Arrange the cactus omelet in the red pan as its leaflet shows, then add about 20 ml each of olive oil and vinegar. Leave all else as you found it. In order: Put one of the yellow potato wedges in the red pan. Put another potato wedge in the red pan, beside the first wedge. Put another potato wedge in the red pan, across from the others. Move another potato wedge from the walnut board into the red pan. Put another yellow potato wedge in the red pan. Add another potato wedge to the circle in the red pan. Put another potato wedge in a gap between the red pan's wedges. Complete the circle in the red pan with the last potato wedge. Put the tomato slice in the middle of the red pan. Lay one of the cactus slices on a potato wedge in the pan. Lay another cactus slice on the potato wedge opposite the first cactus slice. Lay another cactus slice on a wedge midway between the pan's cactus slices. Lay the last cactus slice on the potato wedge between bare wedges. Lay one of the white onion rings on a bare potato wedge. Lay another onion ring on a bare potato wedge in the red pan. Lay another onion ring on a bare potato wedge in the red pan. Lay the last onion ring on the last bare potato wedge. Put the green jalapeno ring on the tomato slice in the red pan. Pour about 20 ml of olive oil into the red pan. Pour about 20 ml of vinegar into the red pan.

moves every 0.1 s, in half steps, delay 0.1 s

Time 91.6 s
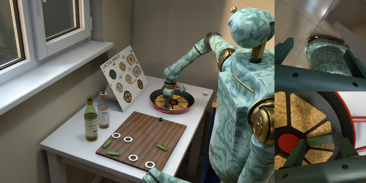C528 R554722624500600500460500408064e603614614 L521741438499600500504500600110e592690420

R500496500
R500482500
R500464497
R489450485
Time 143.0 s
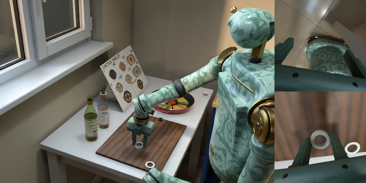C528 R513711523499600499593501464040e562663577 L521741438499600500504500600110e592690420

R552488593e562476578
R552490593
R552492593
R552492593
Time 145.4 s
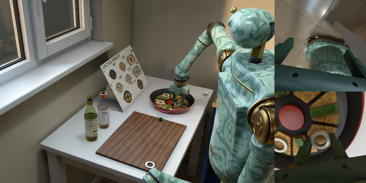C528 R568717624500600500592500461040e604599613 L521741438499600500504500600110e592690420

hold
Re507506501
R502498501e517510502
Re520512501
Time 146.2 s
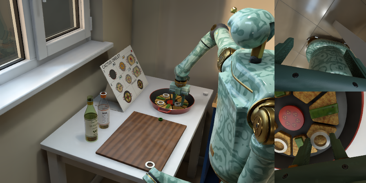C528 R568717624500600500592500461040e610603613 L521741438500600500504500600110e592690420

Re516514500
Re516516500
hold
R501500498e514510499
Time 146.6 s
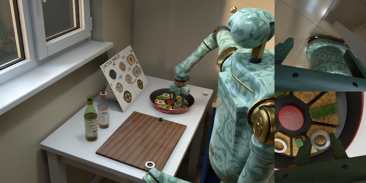C528 R568717624500600500592500461040e613606613 L521741438499600500504500600110e592690420

Re520516499
hold
hold
hold
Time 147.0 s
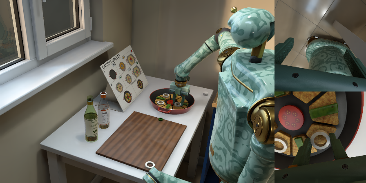C528 R568717624500600500592500461040e616608613 L521741438499600500504500600110e592690420

hold
R498510499500502500500
R500522497
R498520499
R498514499500500500510
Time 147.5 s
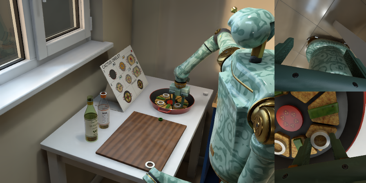C528 R568720623500600500592500460040e614609614 L521741438499600500504500600110e592690420

hold
hold
hold
R500496500
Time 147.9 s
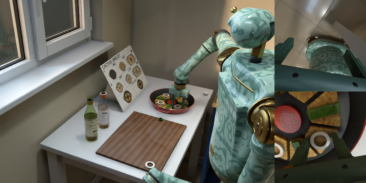C528 R568721623500600500592500460050e613610614 L521741438499600500504500600110e592690420

R500482500
R500464497
R494454479e528486495
R485454456500500500506
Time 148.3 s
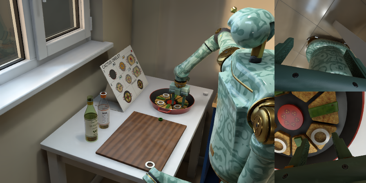C528 R567714620500600500592500460054e617607613 L521741438499600500504500600110e592690420

R475464431
R468474412
R463482402
R463488399
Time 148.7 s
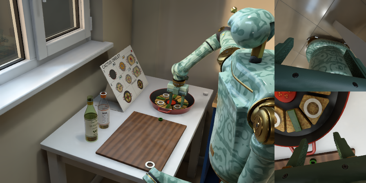C528 R560708604500600500592500460056e616607613 L521741438499600500504500600110e592690420

R463492399498498499500
R465496400
R463498399
R463498399
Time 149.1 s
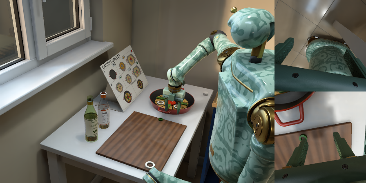C528 R553707582500600500592500461056e605614614 L521741438499600500504500600110e592690420

R463500399
R464500398499498502500
R463502399e412548479
R463504399
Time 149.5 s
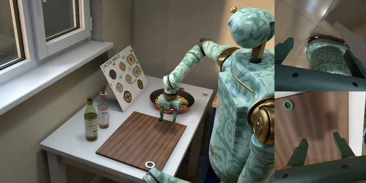C528 R543708557500600500593500462056e588625611 L522741438499600500504500600110e592690420

R463504402
R464504400
R464506398
R465508400500498500500
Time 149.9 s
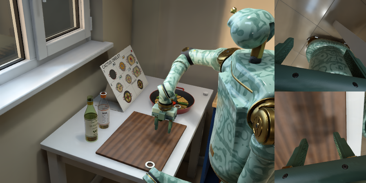C528 R536709535500600500593500462056e567635601 L521741438499600500504500600110e592690420

R464508400
R464508400
R464510400
R465510403
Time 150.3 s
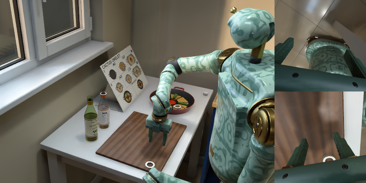C528 R528711515500600500593500463056e549642583 L521741438499600500504500600110e592690420

R468512412499498502500
R470514421
R479514442
R486514458
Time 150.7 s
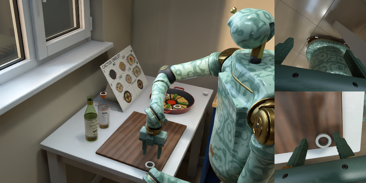C528 R522714498500600500593500463056e541646567 L521741438499600500504500600110e592690420

R493510481
hold
hold
hold
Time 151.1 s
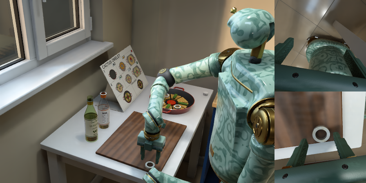C528 R521715496500600500593500463056e540647565 L521741438499600500504500600110e592690420

R503516500
R504534498500498500500
R504532498
R503520500
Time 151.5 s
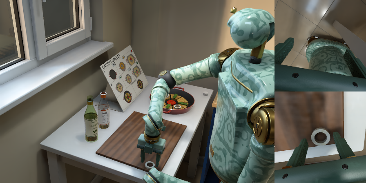C528 R522720495500600500593500464056e541650564 L521741438499600500504500600110e592690420

R502510501
hold
hold
R500498500500500500482
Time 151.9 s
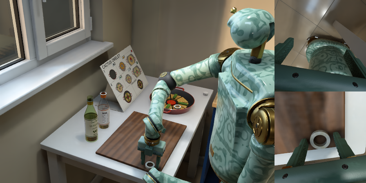C528 R522722495500600500593500464056e542651564 L521741438499600500504500600110e592690420

hold
hold
hold
R501498498
R500482500
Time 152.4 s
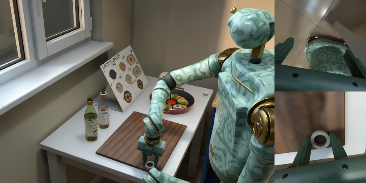C528 R522722495500600500593500464039e542650564 L521741438499600500504500600110e592690420

R503464505
R510464528
R521470552
R530478579
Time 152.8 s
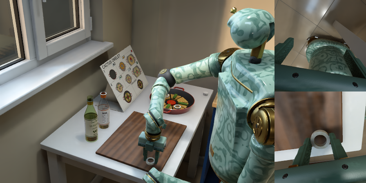C528 R523715499500600500593500464039e543646571 L521741438499600500504500600110e592690420

R535482594
R540488601
R541490602501502498500
R541492602
